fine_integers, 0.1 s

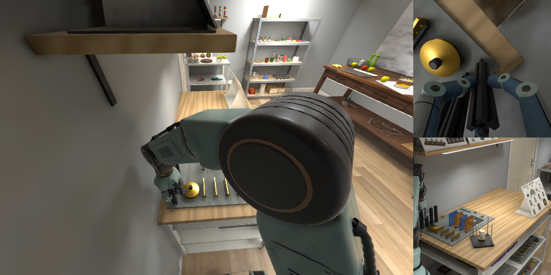R 348 326 106, 0 1 -100, -25 97 1, 19, tips 0 -17 146, 16 8 147, -16 8 147. Base. Head -5 41. Camera 57 203 657, 75 -6 -66, -8 -100 0
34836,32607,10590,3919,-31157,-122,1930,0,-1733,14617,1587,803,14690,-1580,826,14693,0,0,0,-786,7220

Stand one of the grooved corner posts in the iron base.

34836,32608,11690,3921,-31161,-125,328,0,-533,14017,-84,69,13739,247,-36,13655,2,1,-1,-782,7220
